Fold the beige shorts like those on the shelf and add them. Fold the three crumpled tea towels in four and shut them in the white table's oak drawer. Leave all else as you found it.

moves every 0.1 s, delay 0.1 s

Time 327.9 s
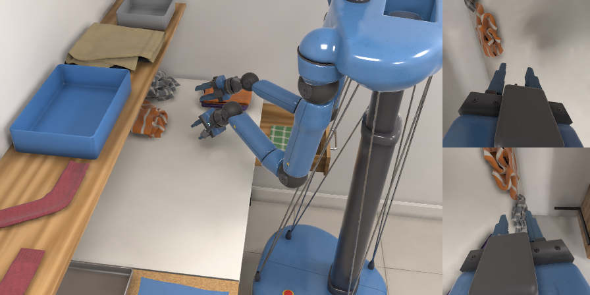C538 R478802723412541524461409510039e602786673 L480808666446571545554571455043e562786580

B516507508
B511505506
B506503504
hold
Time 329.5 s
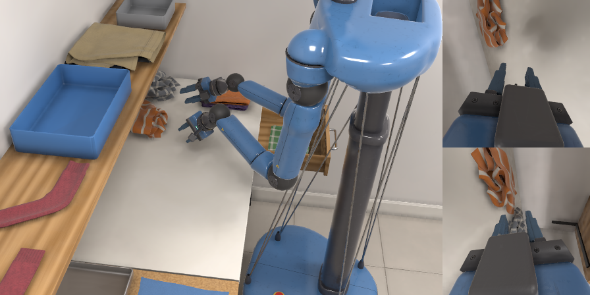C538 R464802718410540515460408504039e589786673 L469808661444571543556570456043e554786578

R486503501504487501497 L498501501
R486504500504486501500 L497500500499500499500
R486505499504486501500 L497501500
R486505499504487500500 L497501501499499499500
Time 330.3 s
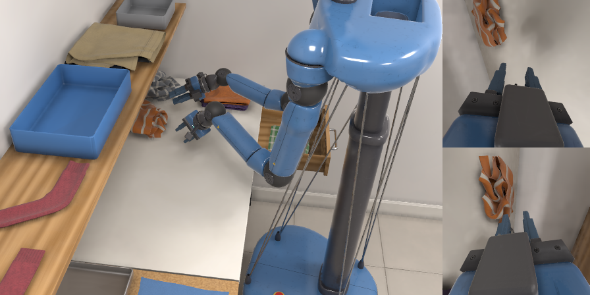C538 R452805719409538484466408478030e573783684 L467809661447574541559567455043e551785580

R485510497 L496502502499500498500
R486511496 L496502502
R486511496 L496501502499500499500
R489509496500500500500 L497501502
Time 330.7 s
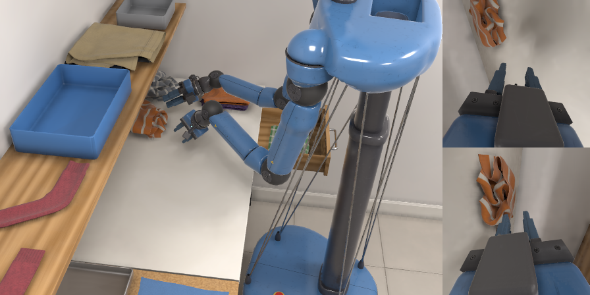C538 R445809717409537480468409475030e567781687 L465810662448576540560565454043e549784582

R493506497 L498501502
R497503499
hold
hold
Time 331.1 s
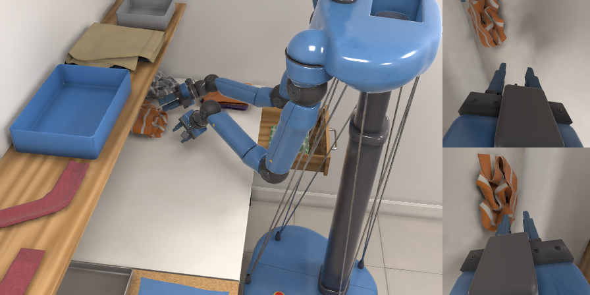C538 R442813716409537480468409475030e564780688 L464810663449576539561565454043e548784583

hold
hold
R496501499
R492503499
R490504499
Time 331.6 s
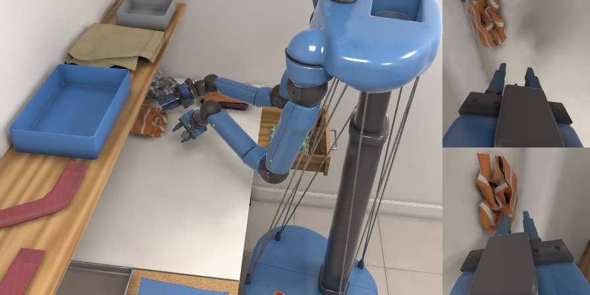C538 R441813716409537480468409475030e563780688 L464810663449576539561565454043e548784583

R490504498
R489503497
R490503498
R491503498
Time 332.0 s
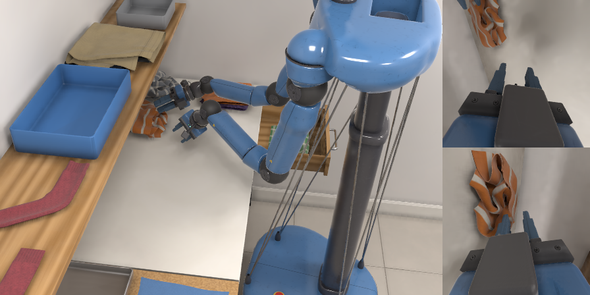C538 R436814715409537480468409475030e559778690 L464810663449576539561565454043e548784583

R490502498
R490502497500500499500
R491501497
R495501498
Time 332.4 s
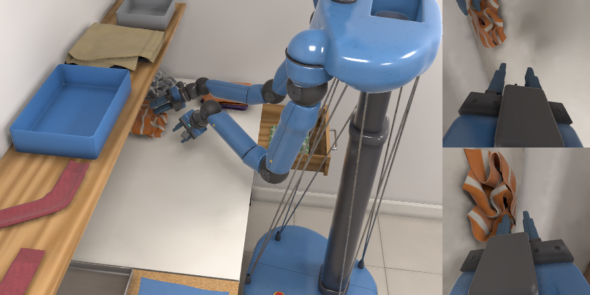C538 R432816715410538480467409475030e555776691 L464810663449576539561565454043e548784583

R499500499
hold
hold
hold
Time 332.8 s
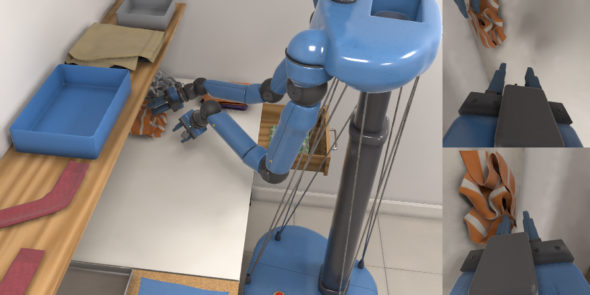C538 R430816714410538480467409475030e554776691 L464810663449576539561565454043e548784583

R500500500
R500500501500502500490
R501498502500504500500
R502498503500506501484
R501499503500507501500
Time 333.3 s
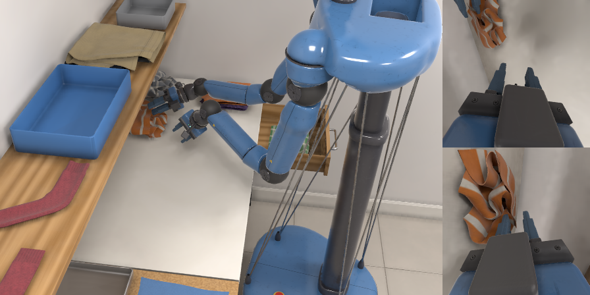C538 R431816715409538483466409476030e554776690 L464810663449576539561565454043e548784583

R500499502500505500500
R499499501
R498501500
R494502499
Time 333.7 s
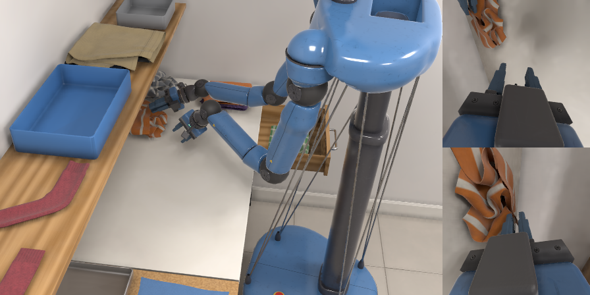C538 R431815715408538489465409479014e556777689 L464810663449576539561565454043e548784583

R491503498
R490503498
R493502498
hold
